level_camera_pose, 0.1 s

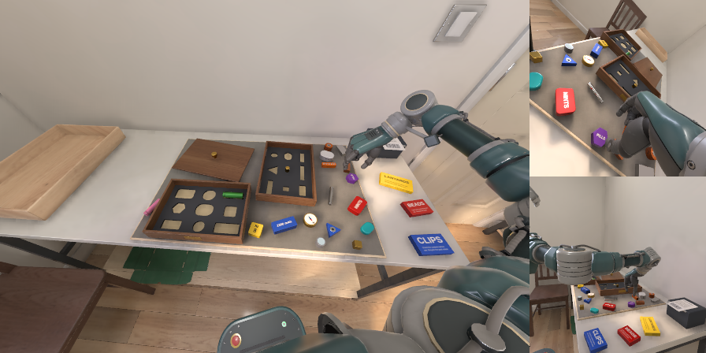R 305 430 419, 0 100 0, -100 0 -7, 30, tips 15 16 124, 15 78 125, 6 44 74, -10 40 66, -22 39 60. Base. Head -14 49. Camera 515, 0 76 66, 100 0 0
R576608355500600500400500493030t500500500i500500500m500500500r500500500l500500500 B500500500 E500500

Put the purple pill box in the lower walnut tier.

R579608355500600500400500493030m500500499r500500499 E501500
